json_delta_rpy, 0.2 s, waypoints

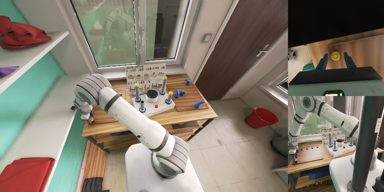R 469 494 56, 2 12 -99, 99 -17 0, 51. Base. Head -12 49. Camera 0 134 790, 65 -13 -75, -20 -98 0

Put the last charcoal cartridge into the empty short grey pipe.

{"arm": {"position": {"x": 0.0, "y": -0.3, "z": -4.5}, "rotation": {"roll": 0.0, "pitch": -0.1, "yaw": -0.1}}, "base": {"forward": 0.2, "left": 0.0, "turn_left": 0.0}}
